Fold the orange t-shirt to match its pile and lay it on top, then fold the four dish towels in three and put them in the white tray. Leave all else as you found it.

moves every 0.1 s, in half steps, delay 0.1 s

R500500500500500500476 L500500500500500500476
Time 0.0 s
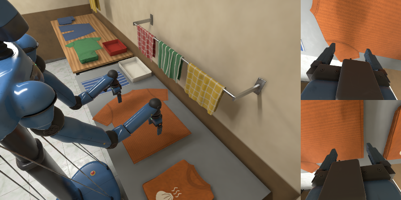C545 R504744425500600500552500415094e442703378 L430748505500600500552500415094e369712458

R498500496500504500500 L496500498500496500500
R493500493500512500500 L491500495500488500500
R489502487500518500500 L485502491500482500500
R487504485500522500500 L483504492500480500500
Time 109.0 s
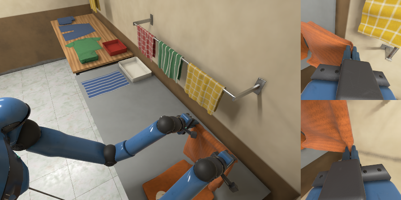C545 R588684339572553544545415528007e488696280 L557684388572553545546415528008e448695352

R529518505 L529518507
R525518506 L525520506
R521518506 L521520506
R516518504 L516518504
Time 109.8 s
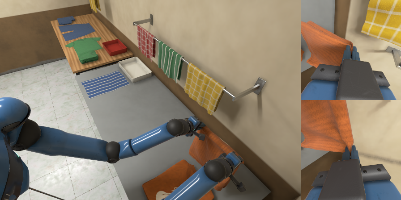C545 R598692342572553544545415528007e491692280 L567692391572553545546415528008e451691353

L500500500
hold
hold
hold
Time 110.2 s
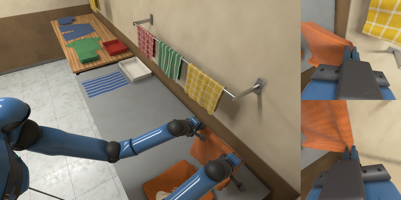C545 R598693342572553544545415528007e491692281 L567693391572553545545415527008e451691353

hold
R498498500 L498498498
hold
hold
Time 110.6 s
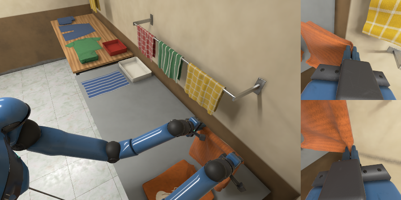C545 R598693342572553544545415528007e491692281 L567693391572553544545415527008e451691353

hold
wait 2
L500498500
hold
hold
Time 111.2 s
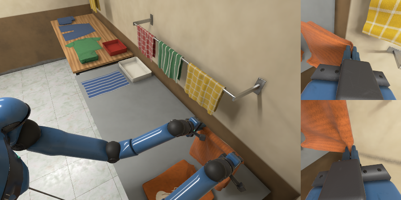C545 R598693342572553544545415528007e491692281 L567693391572553544545415527008e451691353

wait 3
R496506496 L496506496
R491516495 L491516495
R489520493 L489520493498500500500
R487522491 L487522491
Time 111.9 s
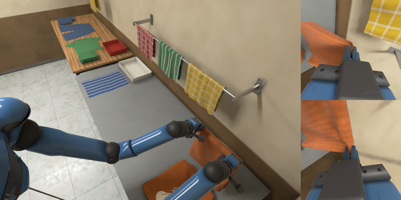C545 R596696341572553544545415528007e489695280 L566696390572553544546416528008e450693353

R485526489 L485524491
R485526489 L483528490
R483526490498498502500 L483526488
R479528488 L481528488
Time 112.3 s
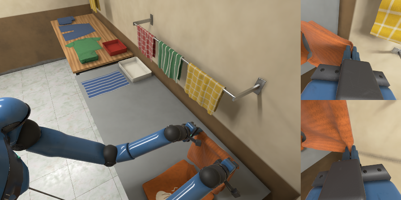C545 R593702339572554544546416528007e485699277 L563702388572554544546416528008e446698351

R479528486 L477526488498500502500
R476528484 L475528486
R472526483 L474526482
R470526483498500502500 L470526481
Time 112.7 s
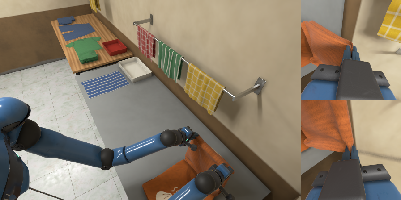C545 R588708336571554544546416529007e480705274 L558708385572555543547416529008e441703350

R468524481 L466524481
R466524479 L466524479
R464524479 L466524479498498502500
R464524479 L466524479
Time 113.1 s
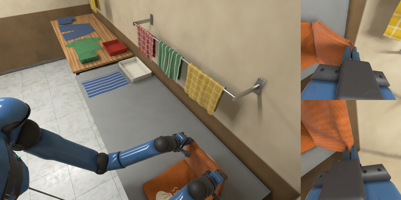C545 R580714331571555544547417529007e473711270 L550714380571555544547417529008e434709347

R466524479 L466524479
R468524479498500502500 L466524479
R468524481 L468524481
R468524481 L468524481498500502500
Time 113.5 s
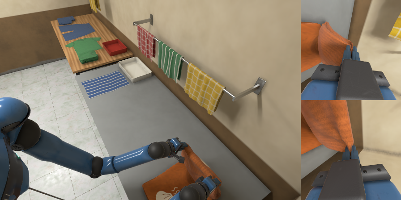C545 R573720327570556543548417529007e466717266 L543720376571556544547417529008e426714345

R470524483 L470524481
R472524483 L472522483
R474522482 L474522484
R476520484 L477520486
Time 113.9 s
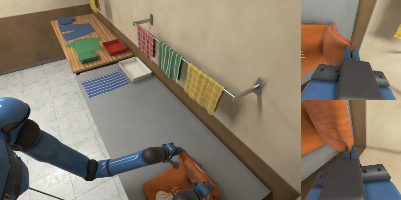C545 R566725323571556543548417529007e459720262 L536725372570557543548418530008e420718344

R477520486498500502500 L477520486
R479518488 L479518486498500500500
R483514490 L483514488
R485512491 L485514491
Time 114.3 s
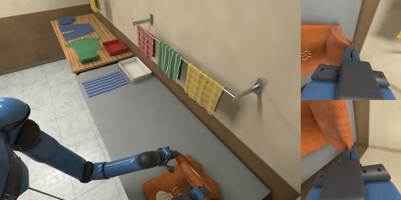C545 R562729320570557543549418530007e454723260 L532729369570557543548418530008e415720343

R491506495 L491508495
L496502498
L498500500500500502500
hold
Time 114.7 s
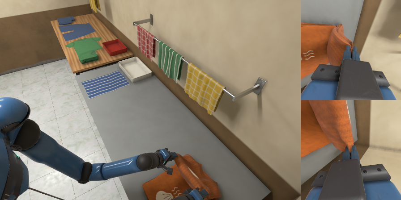C545 R561730319570557543549418530007e453723259 L531730368570557543549418530008e413721342

L500498500
L500498500
hold
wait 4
R491506495 L492506497
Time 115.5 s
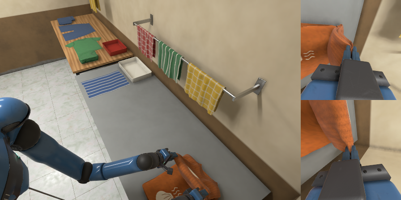C545 R561730319570557543549418530007e453723259 L531730368570557543549418530008e414721342

R485514491 L485512491
R481516488 L481516488
R479516486 L479518486
R477520486 L477522486
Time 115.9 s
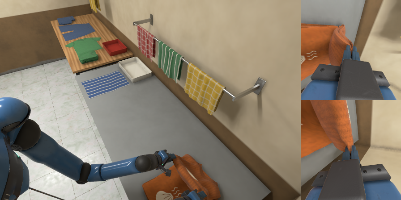C545 R558733317570557543549418530007e448725256 L528733367570557543549418530008e409722342

R475524486498498502500 L475522486498500500500
R472526485 L472526485
R470528483 L472528483
R470528481 L470528483
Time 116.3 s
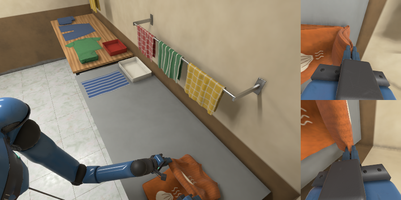C545 R552739314569558543549418531007e442726253 L522739363570558542549418530008e402725341

R468530481 L466528481
R466530481 L466530481
R466532481498500502500 L466532481498500502500
R466534479 L466534479
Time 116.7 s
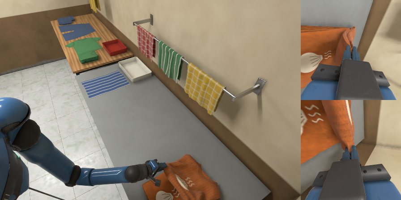C545 R545746310569558543549419531007e433727249 L515746359570558542549419530008e394726341

R466534479 L466534479
R466532479 L466534479
R466532479 L466532479
R466532481 L466532479
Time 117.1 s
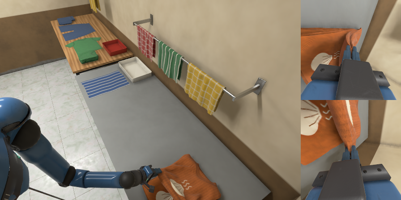C545 R537753305569559543550419531007e425727244 L507753354569559542550419531008e387727341

R466532481498500502500 L466532481498500502500
R466532481 L468532481
R468532481 L470532481
R470530481 L470530483
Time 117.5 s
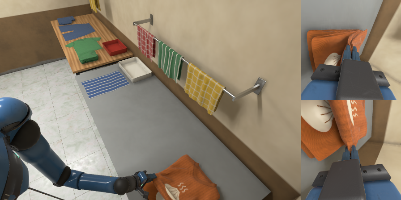C545 R530761301568560542551420531007e417727240 L500760350569559542551420531008e380728342

R472528483 L470528485
R474526484 L472526485
R477524486 L476524484498500502500
R479522486498500502500 L479522488
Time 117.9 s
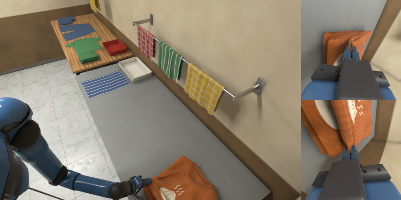C545 R524767297568560542551420531007e411726238 L494767347569560542551420531008e376727343

R481518488 L483518490
R489510493 L489510493
R496504498
hold
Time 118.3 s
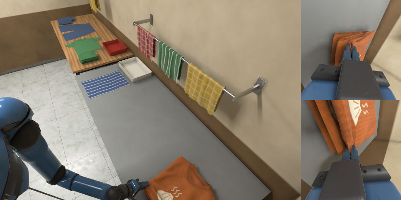C545 R521770295568560542551420532007e409725237 L491770345568560541551420532008e374727343

hold
R500498500
hold
R500500500500500500529 L500500500500500500528
hold
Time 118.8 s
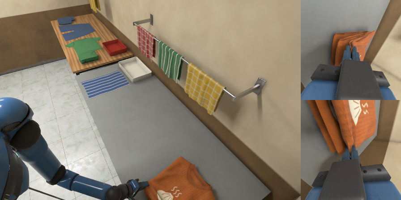C545 R520770295568560542551420532007e409725237 L491770345568560541551420532008e374727343

L498502500
R500500500
hold
L500500498
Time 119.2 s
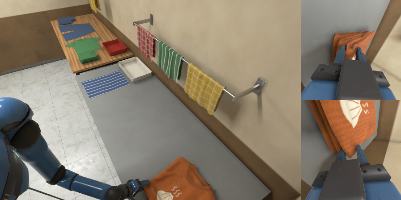C545 R520770295568560542551420532036e409725237 L490770345568560541551420532036e374727343

R498500500498500502500 L500500498498498502500
hold
R498500498 L498500498500500502500
R496500496498500502500 L494500497498500502500
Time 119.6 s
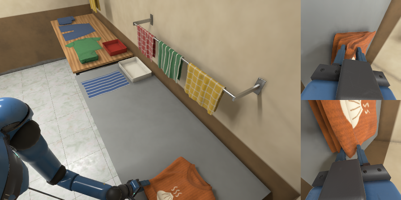C545 R520770295567561542552421532036e409725237 L490770345567561541552421533036e375727343

R489498493496500504500 L487500493496500504500
R483498490497500506500 L483500490497500506500
R479498486497500506500 L479498488497500506500
R476500484495500507500 L477498486497500506500
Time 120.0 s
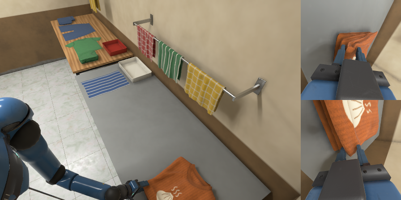C545 R517770294565565540555424534036e407725236 L487770343565565540555424534036e373727344

R477498486495500509500 L476498484495500509500
R479498488495500509500 L479500486495500511500
R483498490495500509500 L483498490495502511500
R487496491495500511500 L487496491493500509500
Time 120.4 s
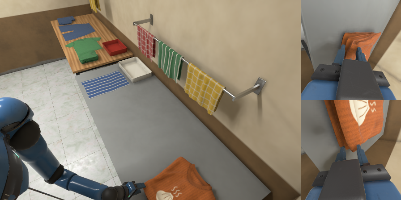C545 R512770290561570537560429537036e404724235 L482770340561570538560429537036e371727345

R491490495493500511500 L491490495493500509500
R494484497493500511500 L492484497493500511500
R494476497493500513500 L494476497493500513500
R494470497491502513500 L494470497493500515500
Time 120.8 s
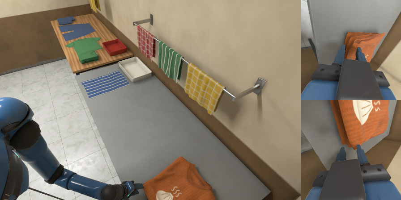C545 R510767289554577534565436540036e406724236 L480767338555577533565436540036e373727344

R496466496491500513500 L496466496491500515500
R498464498491500515500 L498464496491500513500
R500470500493500513500 L498472498493500511500
R500486500 L500486500
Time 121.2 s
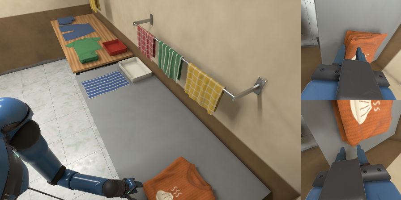C545 R510760289546584528572446544036e412726238 L479760338547584528571445544036e377728343

hold
hold
hold
hold
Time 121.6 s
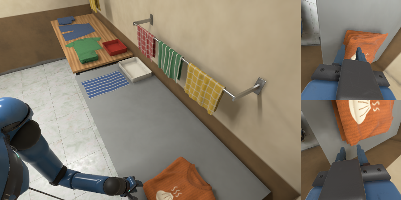C545 R510759289545585528572447544036e413726238 L479759338545585528572447544036e378728342

hold
R500502502 L502502502
R500502502
hold
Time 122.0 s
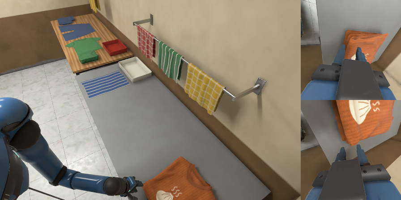C545 R510759289545585528572447544036e413726238 L479759338545585528572447544036e378728342

hold
R503494506502508502540 L503494506502506504540
R505490510505514506540 L505490512505514506540
R507486513507518507540 L507486515507518505540
R508484517507522507540 L507484515507520507540
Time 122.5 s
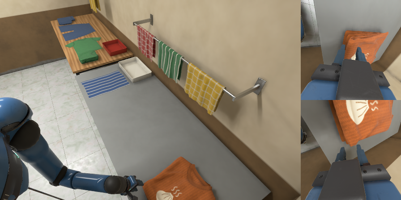C545 R510758290545585527577448538037e416727239 L480758340545585527577448538036e379728342

R508482519509524509540 L508482517507524507540
R508480519509524511535 L508480519509526507540
R508480521509526511500 L508480521511528509540
R508480523511528511500 L508478521509528509540
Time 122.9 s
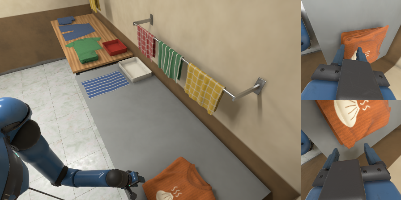C545 R512754294543587524586452519094e422727242 L482754344545586523585451519054e381728342

R508478523511530511500 L510478523509530509533
R508478523511532511500 L510478523511532511500
R510478523511532513500 L508478525511532511500
R510476523511530513500 L508476525511532511500
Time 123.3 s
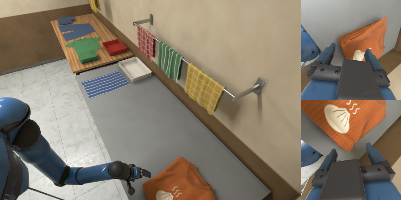C545 R514749300541589522591459494094e430728247 L484749349543588520590457494094e386727342

R508476525511530511500 L510476523511532511500
R508478525511530511500 L510476523511530511500
R510478523511530513500 L508478523509530509500
R508478523509530513500 L508478523509530509500
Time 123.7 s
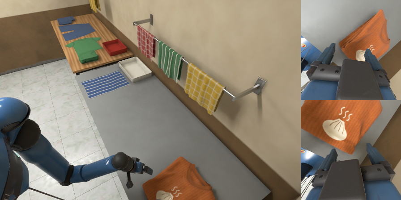C545 R516744305538590520590470469094e437727253 L486744354540590517589466469094e392727342

R508478521509528511500 L508480521509528509500
R508480521509526509500 L508482521509526509500
R506482520509524509500 L506482520509524509500
R506484518509520509500 L506482518509522507500
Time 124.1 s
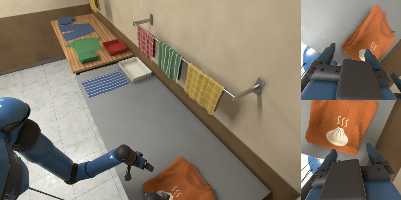C545 R518739310534592519583480448094e444725258 L488739359537592514582475449094e398726344

R505486516507518507500 L505486514507518505500
R505488512505516506500 L505488512505514506500
L503492508502508504500
R500498502502502500500
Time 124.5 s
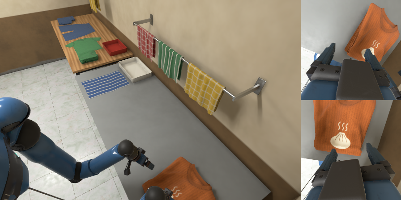C545 R519737313532593519576487437094e447724261 L489736362535593514576481437094e402725345

hold
R500498500500500500500
hold
hold
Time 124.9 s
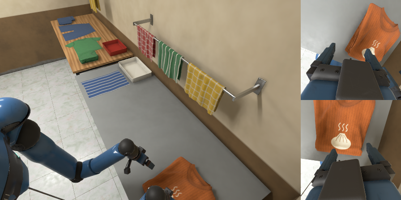C545 R519737313532593519576487437094e447724261 L489736362535593514575481437094e402725345

B503503500
B508508501
B514514502
B519520502
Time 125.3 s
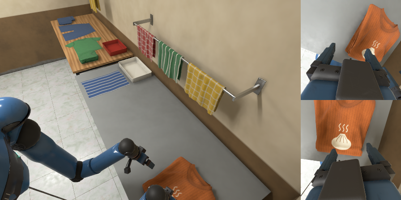C545 R520736316532593520576487437094e448724265 L490736365535593514576481437094e403725349

B524525503
B528529504
B531532504
R500500500 B533534503
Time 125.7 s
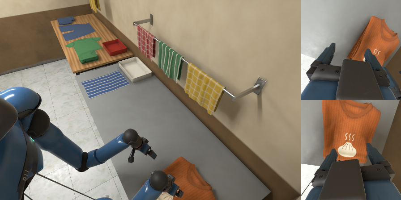C545 R525737333532593520577487438094e454724282 L494736382534593514576481438094e408725366

B534535504
B534535504
B534535504
B533534504
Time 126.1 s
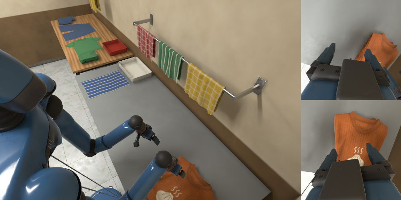C545 R531737356531593520578487438094e460724304 L499736404534593515577481439094e413725388

B531531504
B527528504
B523524503
B519519502
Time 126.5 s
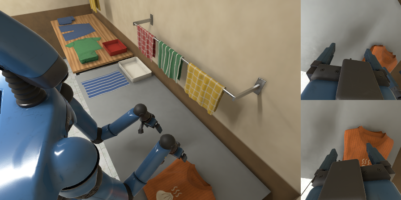C545 R536737377531593520579487439094e465724322 L504737424534593515578481440094e417725405

B514514501
B508509501
hold
hold
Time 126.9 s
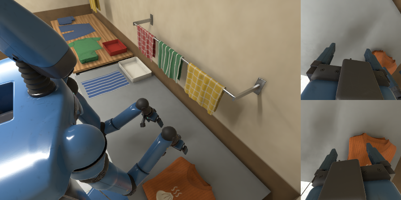C545 R538737384531593520579487440094e467724328 L506737432534593515578481440094e419725411

R498498496500500500460 L498496496502502500460
R502498498500496498460 L502498500504506500460
R504500504500492496460 L507500505504512500460
R507500507500490496500 L507502507506516499460
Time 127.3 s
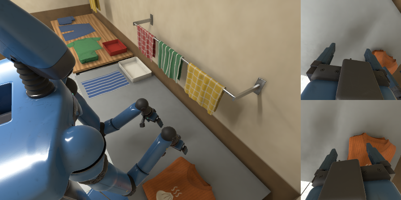C545 R537736383531593521580486441090e467724328 L506736431535592516576482437083e419725411

R507500507497490494460 L507500507508518499466
R505500506497490494473 L506500503508518499500
R502498504499488494500 L506498503508518497500
R504498502499488494500 L506498503510520497500
